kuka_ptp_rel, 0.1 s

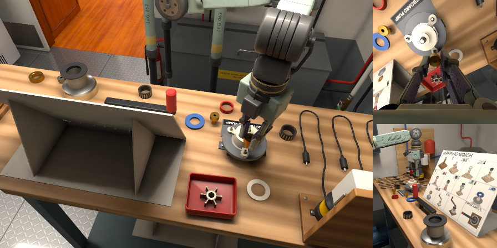R joints -75 107 80 87 73 100 -161, 698 266 118, 0 0 -100, 55 83 0, 22. Torso joints 617. Base. Camera 1083 185 587, -63 -10 -77, -18 98 2

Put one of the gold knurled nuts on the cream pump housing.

PTP_REL {A1 -0.07, A2 -0.26, A3 0.24, A4 0.32, A5 0.21, A6 -0.32, A7 -0.12}
GRIP(0.0)
